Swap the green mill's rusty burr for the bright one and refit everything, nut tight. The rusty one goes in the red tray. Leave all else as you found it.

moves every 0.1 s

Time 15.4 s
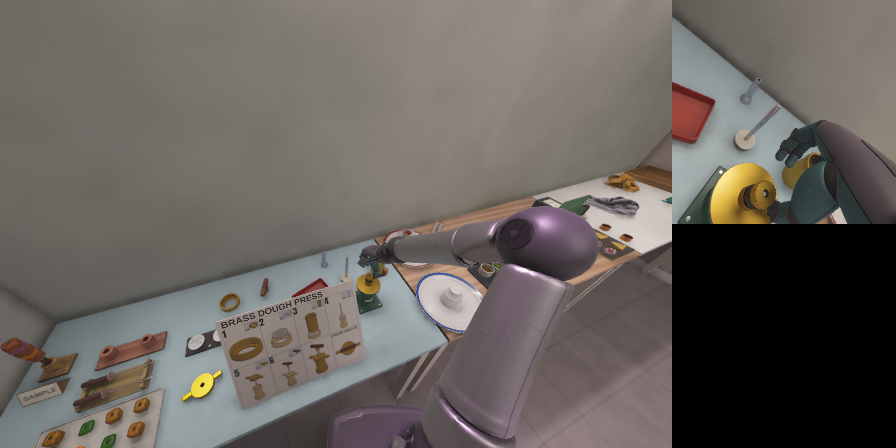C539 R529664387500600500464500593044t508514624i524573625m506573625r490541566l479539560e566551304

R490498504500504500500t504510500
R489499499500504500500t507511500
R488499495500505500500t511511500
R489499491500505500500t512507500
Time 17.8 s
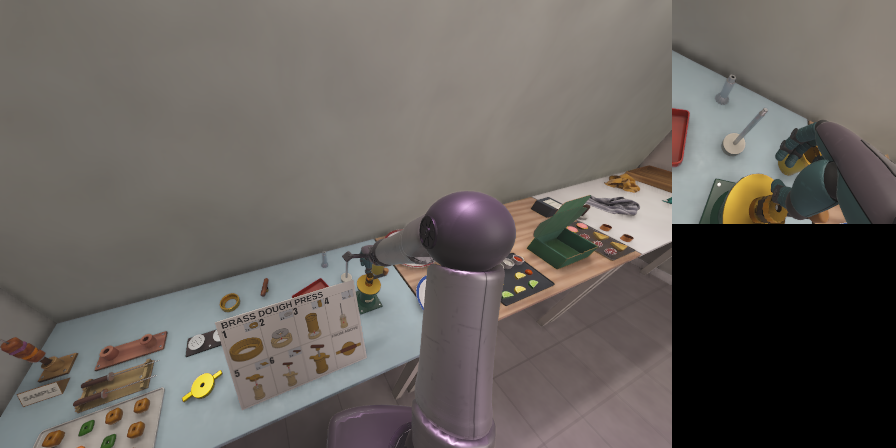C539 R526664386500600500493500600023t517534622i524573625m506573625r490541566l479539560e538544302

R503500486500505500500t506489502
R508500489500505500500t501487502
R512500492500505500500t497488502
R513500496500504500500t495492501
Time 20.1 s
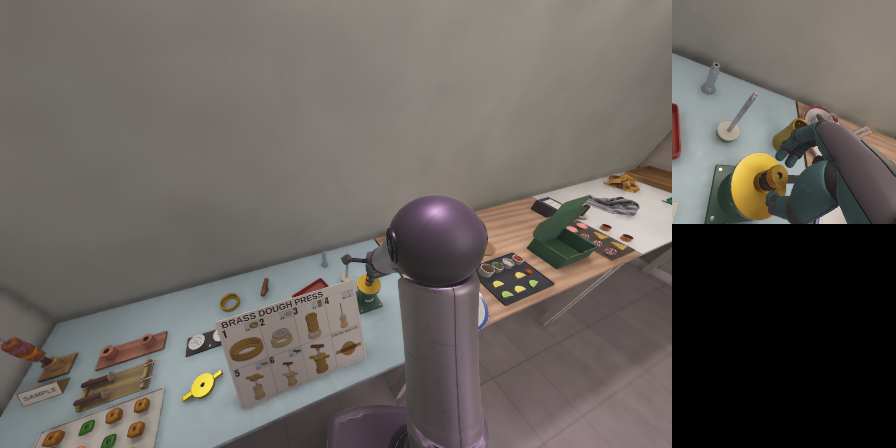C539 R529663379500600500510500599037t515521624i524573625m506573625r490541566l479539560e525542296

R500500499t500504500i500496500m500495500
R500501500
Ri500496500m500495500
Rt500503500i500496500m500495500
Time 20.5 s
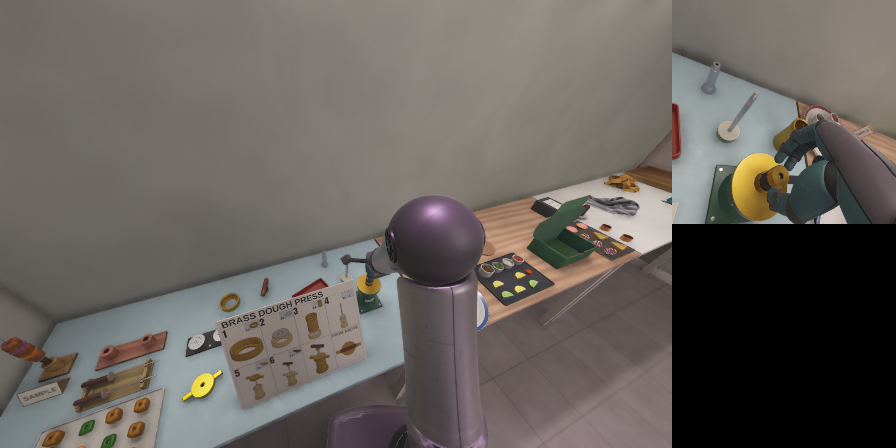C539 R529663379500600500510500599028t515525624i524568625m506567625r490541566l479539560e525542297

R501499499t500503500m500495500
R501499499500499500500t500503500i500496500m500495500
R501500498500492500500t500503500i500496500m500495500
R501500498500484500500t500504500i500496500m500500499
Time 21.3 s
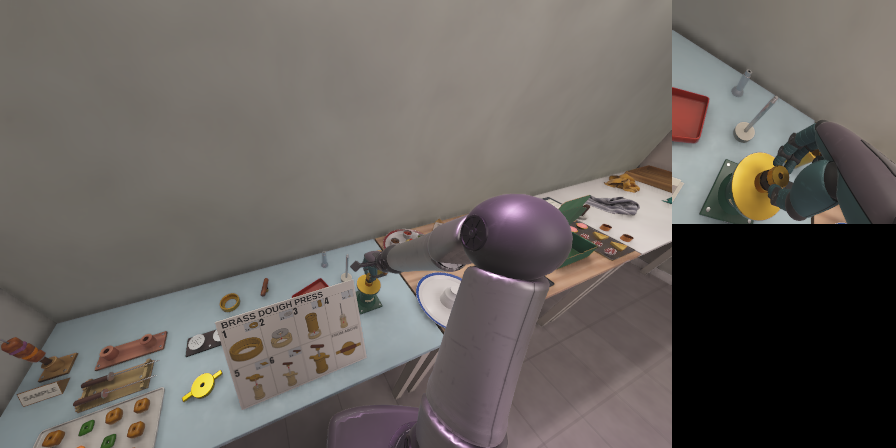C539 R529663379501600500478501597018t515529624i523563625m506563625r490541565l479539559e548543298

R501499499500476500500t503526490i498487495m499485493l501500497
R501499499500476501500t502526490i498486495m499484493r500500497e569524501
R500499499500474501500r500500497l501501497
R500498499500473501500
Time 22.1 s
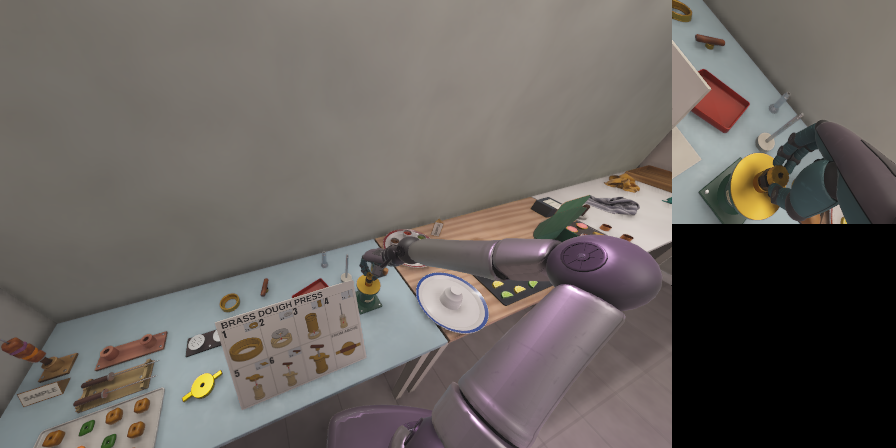C539 R529663379500600500437500578017t516530624i524562625m506562625r490541558l479540553e585559298

Rt501526490i498487495m499485493r500501498
Rt501520493i498490497m500487495l500501499
Rt500518494i498491497m500489495r499501499l500501499
hold
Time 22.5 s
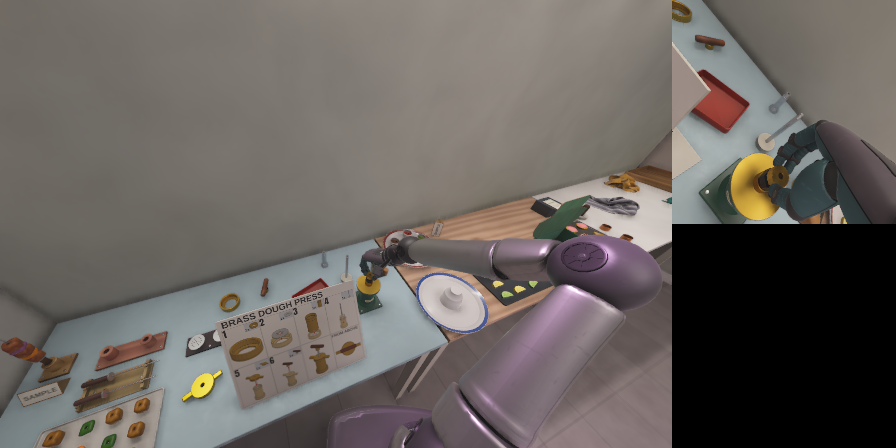C539 R529663379500600500437500578018t515530624i524562625m506562626r490542557l478541551e585559298

R500495498
R501491498500501500500
R504490491501505500500
R508493483501511500500
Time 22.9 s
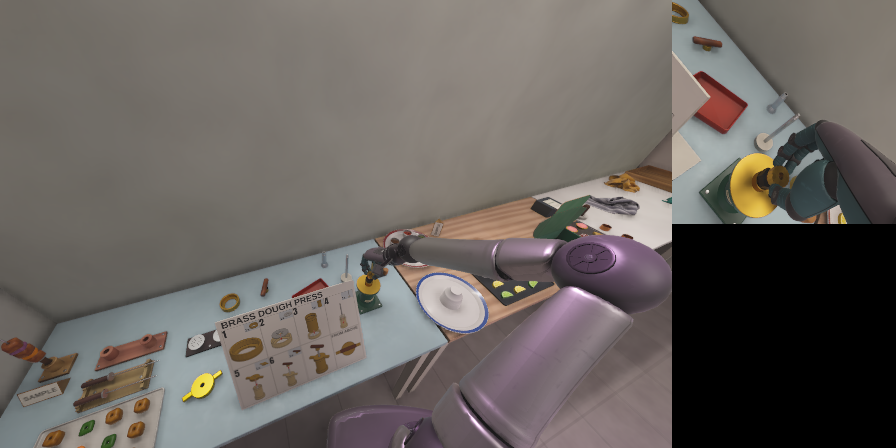C539 R530660377500600500440500580018t515530624i524562625m506562625r490542556l478541551e585557296

R512499474500517500500
R515504469500521500500t501521493i499490497m500487495r500501499
R516509466500523500500t501523492i498488496m500486494
R517511466500523500500t502526490i498487496m500485493
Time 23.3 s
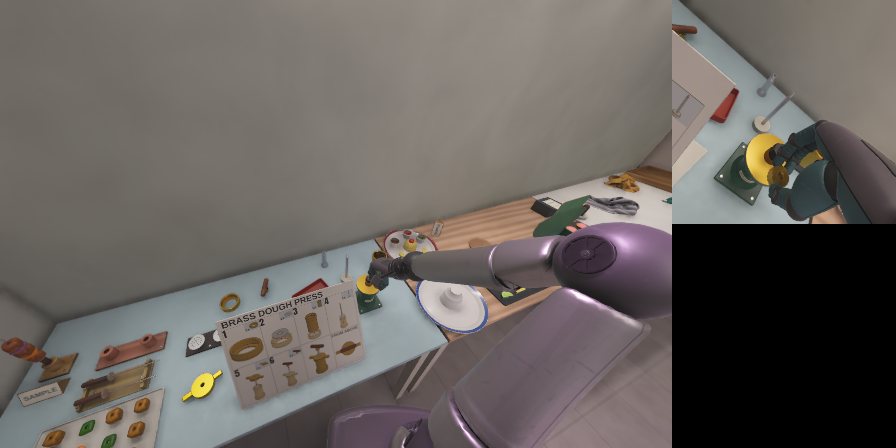C539 R535662367500600500461500592017t515530624i524562625m506562626r490543556l478541551e573546289

R517513466500523500500
R517516466500523500500
R517523466500523500500t501523492i498489496
R517530466500523500500m499486493
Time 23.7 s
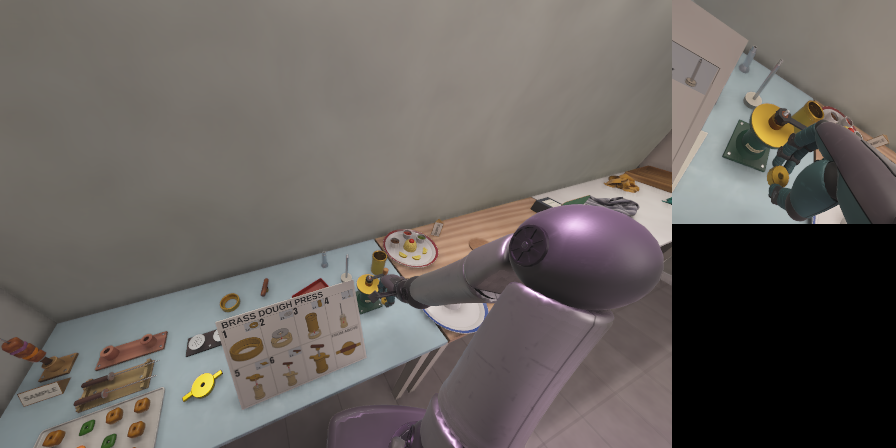C539 R540669356499600500488500599017t515529624i524562625m507562625r490543556l478541551e556539288

R517542469500521500500t501521493i498491497m499487494
R515552473500519499500
R512557480500514498500
R508557486500509498500
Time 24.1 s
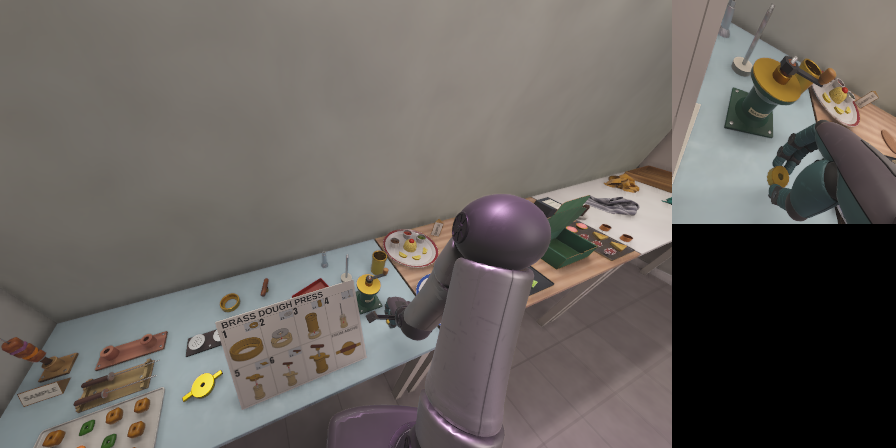C539 R545687347500600500510500600017t515529624i524562625m506562625r490543556l478541551e550546304

R505548492500504499500t502524491i498490496m499486493
R502537496t502524492m500486494
R501524498m500486494
R500516499t501518494i499492497m500489495
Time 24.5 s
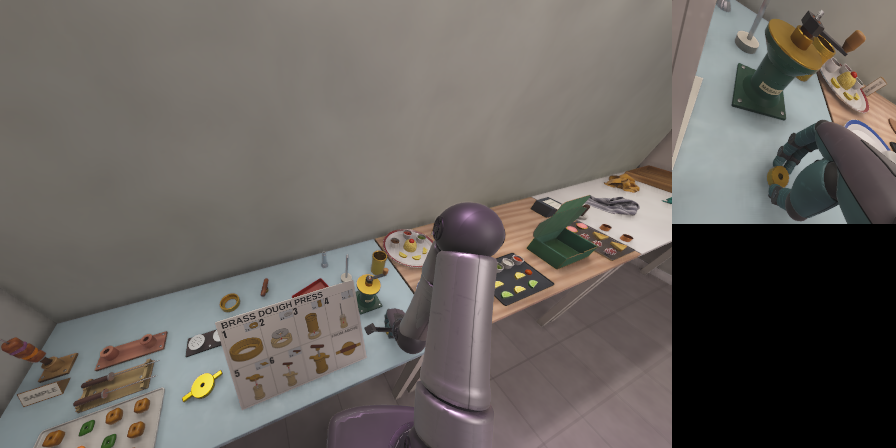C539 R546700346500600500512500599017t515529624i524562625m506562625r490543556l478541551e552560320

R500509499i499492498
hold
hold
hold
hold
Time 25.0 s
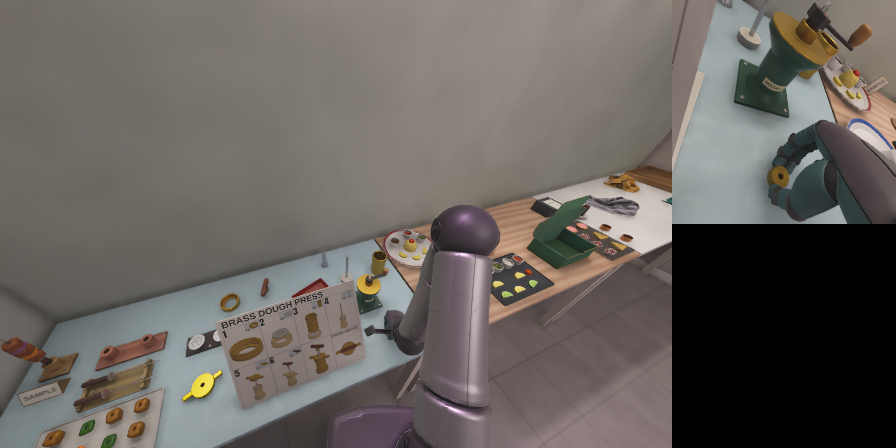C539 R546701346500600500512500599018t515529624i524562625m506562625r490543556l478541551e553563322

hold
hold
R499499500
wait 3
R500500499500501500500t501516496i499493498m500490496
Rt500507498i499497499m500496498
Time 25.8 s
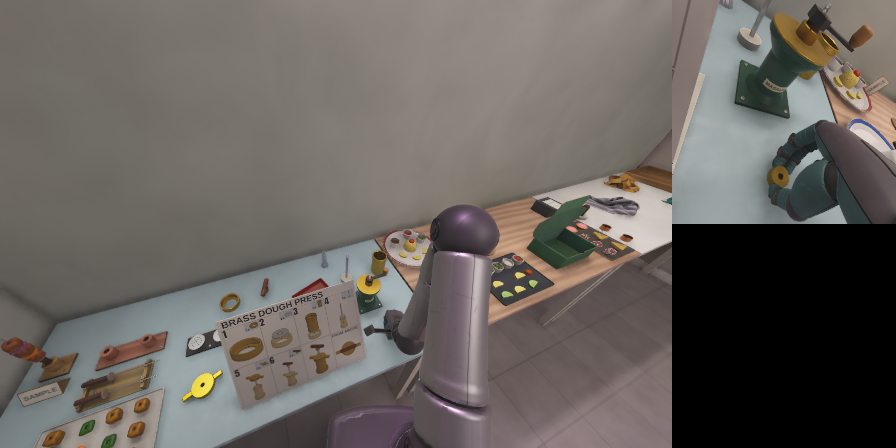C539 R546701346500600500512500599018t515529624i524562625m506562625r490543556l478541551e552562322

R500499499500500500500t500499500i500501500m500501500
R501497499t500498500i500503500m500503500
R501492499500499500500t500496500i500505500m500505500
R500486500t500491500i500511500m500511500r500499504l500500502
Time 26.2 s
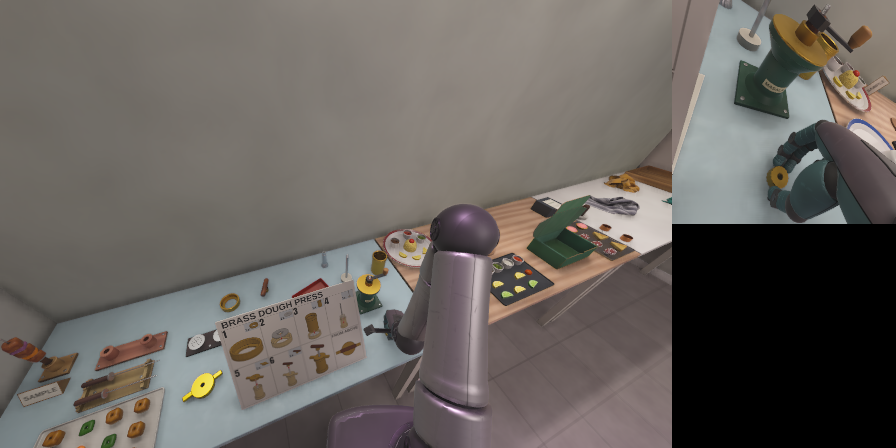C539 R546701346500600500512500599024t514526624i524565625m506565625r490543556l478541551e552562321

R498475503t500493500i500509500m500509500l500499503
R496464508t501496500r500498507l501498506
R492453516m500501500
R488447525500501500500r500501503l500500503
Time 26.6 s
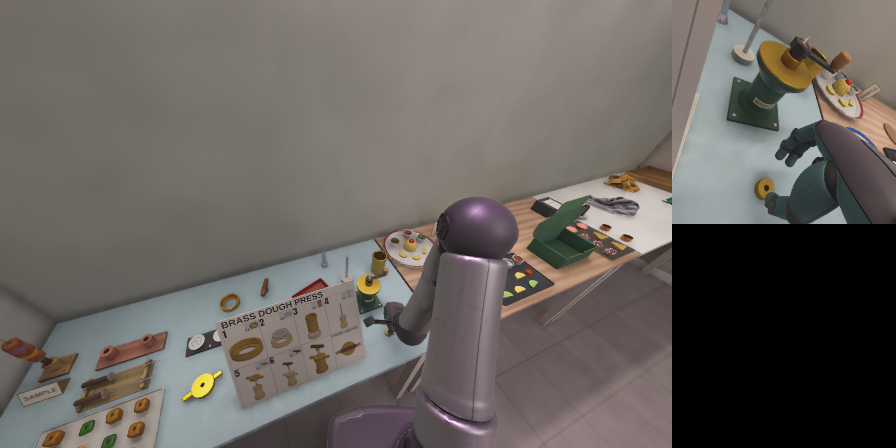C539 R544690348500600500512500599039t515520624i524574625m506574625r490541563l479539557e548551311

R485445531r500500502l500500502
R483446535r500500502l500500502
R482447537500501500500t500501500r500499502
R481449538
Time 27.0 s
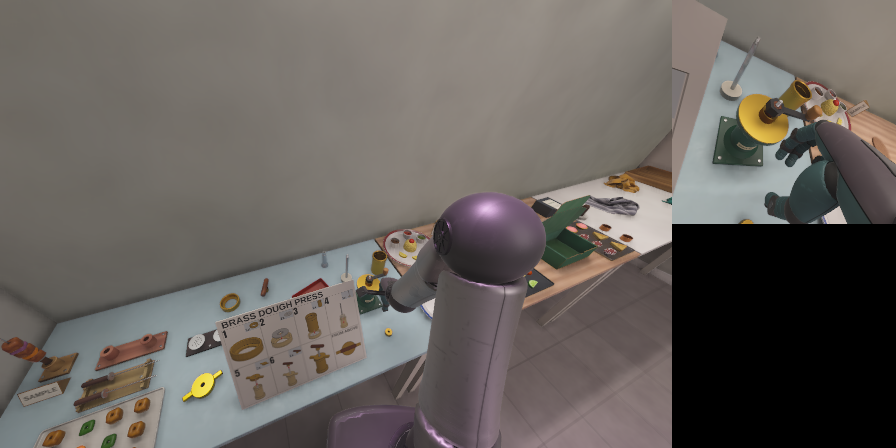C539 R539671361500600500513500599039t515520624i524574625m506574626r490541565l478540559e537540295

R480453539500501501500
R481460538500501501500
R483476535
R486495528
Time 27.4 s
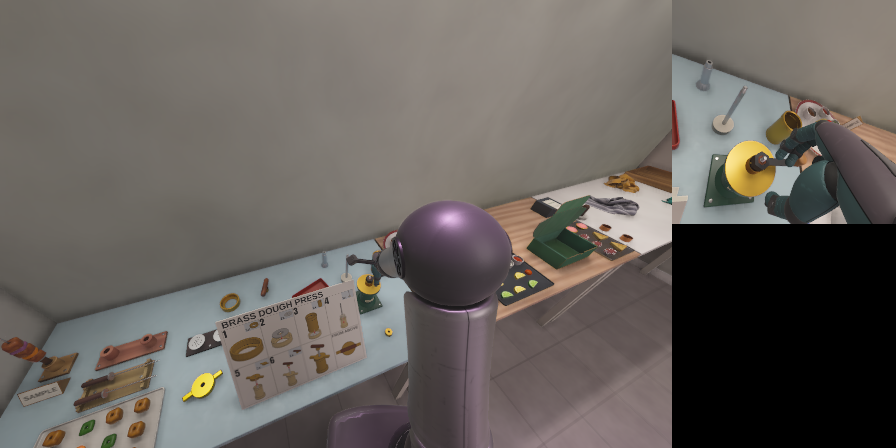C539 R532657374500600500514500599038t515520624i524574625m506574626r490540566l478540559e523539289

R492517518
R497531508
R500531502501501500500
R501523499
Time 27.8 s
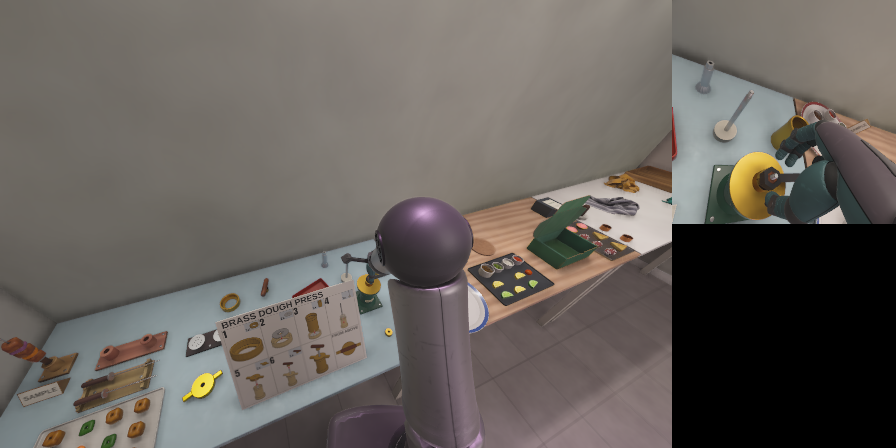C539 R530665379500600500515500599038t515520624i524574625m506574626r490540566l478540559e522543298

R500512499
hold
hold
R501499499
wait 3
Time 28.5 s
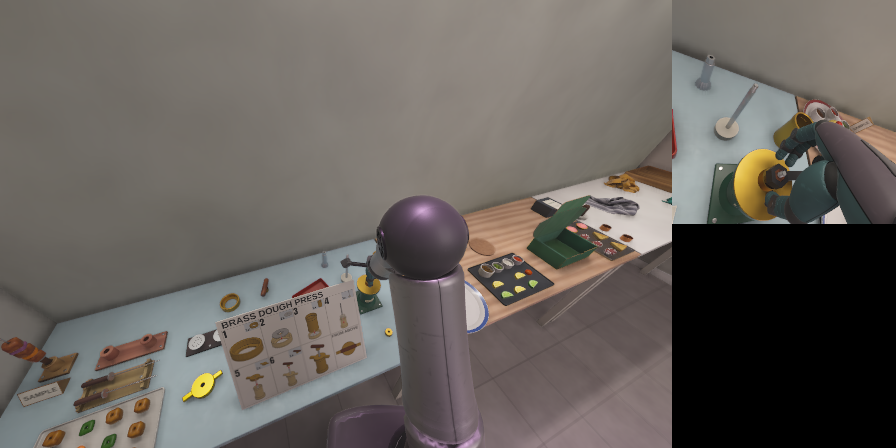C539 R530668379500600500515500599038t515520624i524574625m506574626r490540566l478540559e523544300

hold
R502499498
hold
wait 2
Rt500504500i499495500m500495500
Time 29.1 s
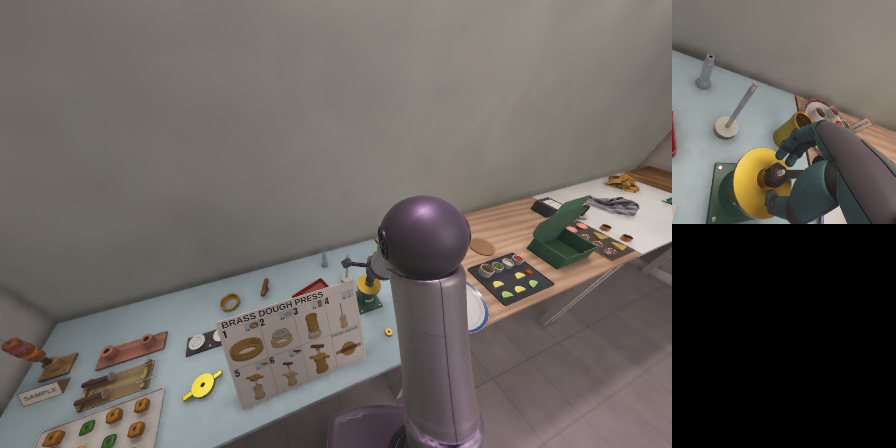C539 R530668379500600500515500599038t515520624i524574625m506574626r490540566l478540559e524544300

hold
Rt500504500i500495500m500494500
Rt500504500i500495500m500494500
Ri500495500m500494500
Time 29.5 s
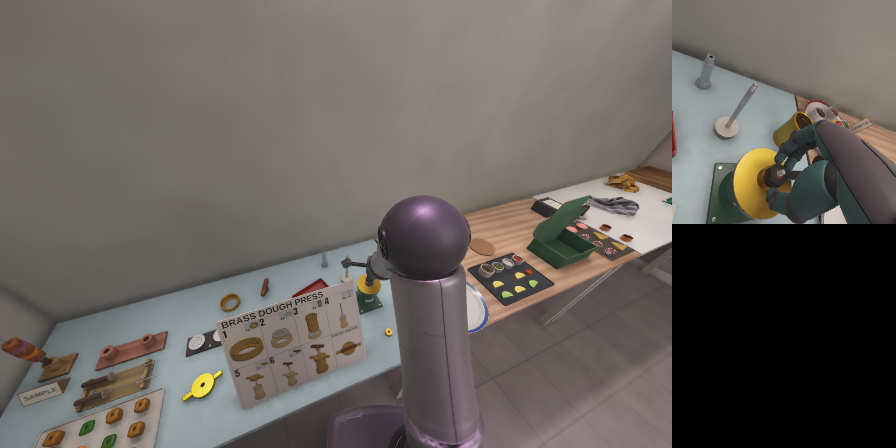C539 R530668379500600500515500599028t515525624i524568625m506568626r490540566l478540559e524544300

Rt500503500i500495500m500500499
Rt499504500i500497500
Ri500501500
Rt500505499i499496499m500495499
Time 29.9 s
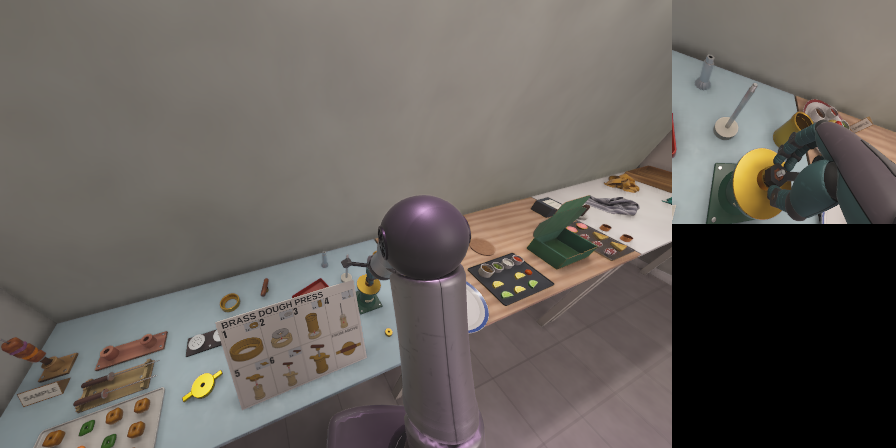C539 R530668379500600500515500599024t515528624i524566626m506568625r490540566l478540559e524544300

Rt502517495i498488497m500489497r500500498l501500498
Rt503529488i498481494m499484494r500500497
R501500499t504532486i498481493m499484493l501500497
R501499499t503525491i498485495m499488496r500500497
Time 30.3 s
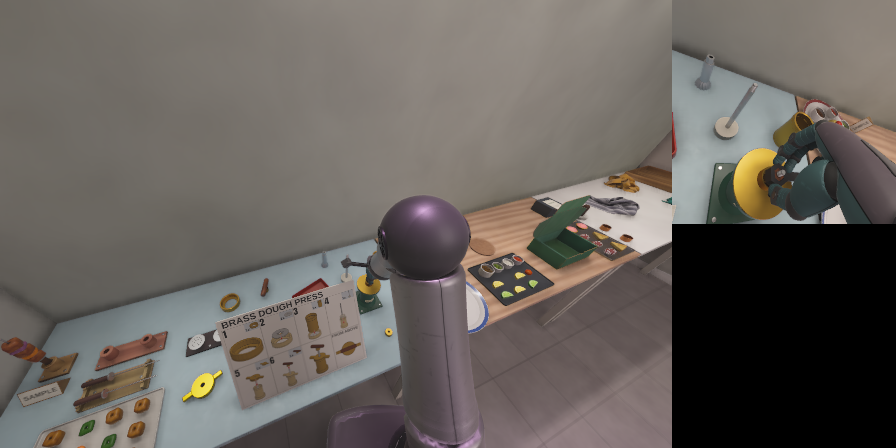C539 R530668379500600500515500599019t515530624i524564626m506564625r490540563l479540557e524544300

R501495499t502521492i498487495m499490496r500500497l501500498
R501489499l500500498
R501481499t503523491i498486495m499489495r500500497l500500498
R502475498t503527490i498484495m499487495l500500498
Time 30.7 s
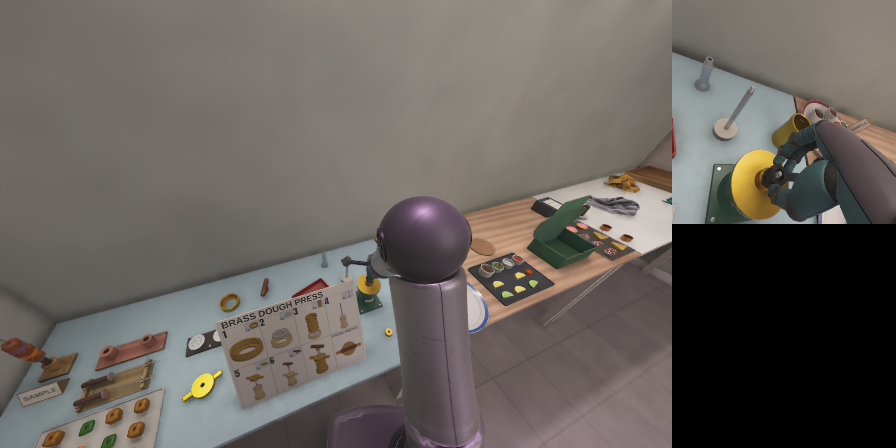C539 R530665379500600500515500599019t515530624i524564625m506564625r490540560l479540554e523543298

R508476496r500501497l500501498
R517481493m500488495l500501498
R530495489500501500500t504528489i497483494m500487494
R540508485500502500500t504531487i497482493m499486493r500501499l500501499
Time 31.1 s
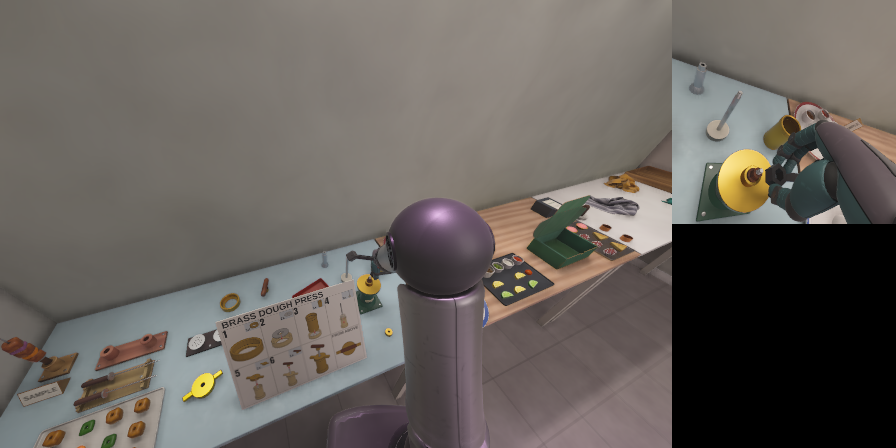C539 R535659377500600500515500599019t515530624i524564626m507564625r490541557l478541552e526540293

R545521483500503500500l500501499
R546528482r500501499
R542537483500502500500r499501499
R538543485500502500500
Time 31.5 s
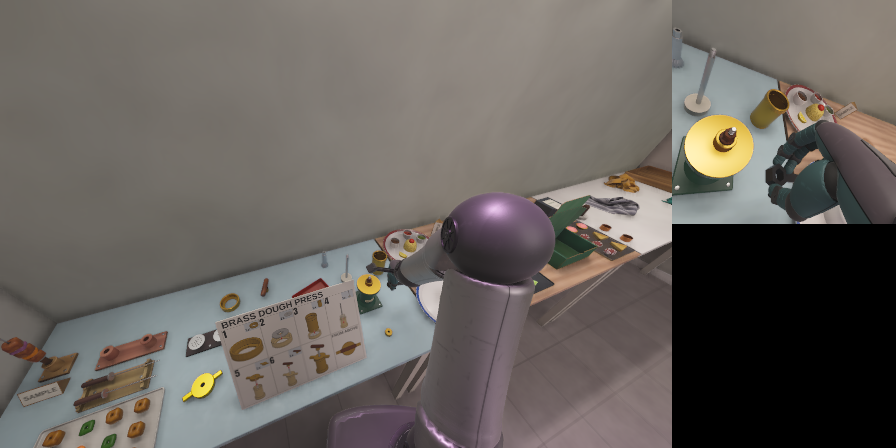C539 R550668371500600500518500598019t515530624i524564626m506563625r490542556l478542551e544541297

R530551488
R523555491
R515556494500501500500
R510552496
